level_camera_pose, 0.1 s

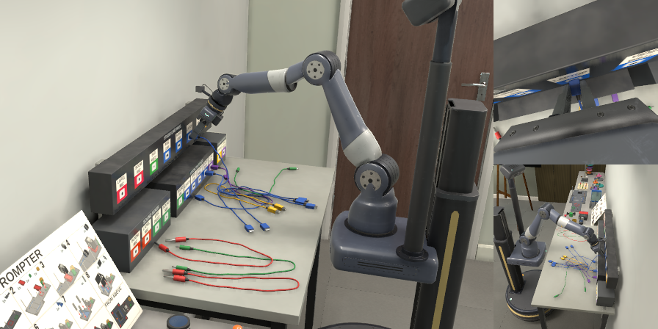R -163 560 1852, -54 83 12, 23 0 97, 20. Base. Camera 758, 1 34 94, 100 -3 0
R459640713446583512523500597020 B500500500

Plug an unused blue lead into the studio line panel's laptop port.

R459640713446583512523500597031
